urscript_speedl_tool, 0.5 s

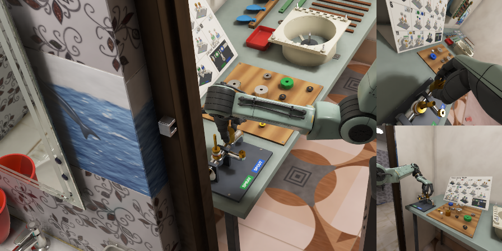R -18 1245 1282, 0 100 1, 25 -1 97, 25, tips 19 34 148, 31 78 150, 8 78 150, -13 51 67. Camera 1347, -7 68 73, 99 10 0

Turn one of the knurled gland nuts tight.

speedl(in_tool([0.000, -0.001, 0.000, 0.00, -0.01, -0.04]), a=5)
rq_move(195)
set_thumb([-0.011, -0.096, 0.044])
set_index([0.007, 0.056, 0.020])
set_middle([0.001, 0.046, 0.022])
set_ring([0.000, 0.000, 0.000])
